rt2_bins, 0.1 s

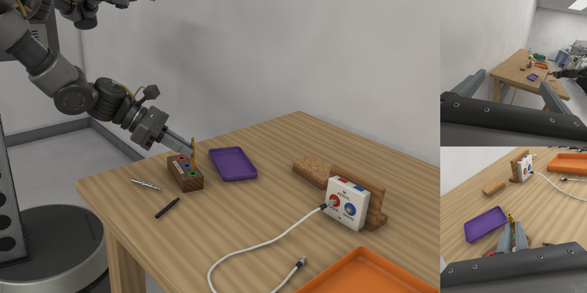R 322 -690 95, 72 -47 -52, -54 -84 0, 8. L 447 23 318, 42 -90 -7, -91 -42 -3, 110. Camera -10 -1475 529, 42 79 -45, 89 -45 3

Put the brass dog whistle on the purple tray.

0 131 129 130 124 136 135 253 128 128 128 128 128 128 0
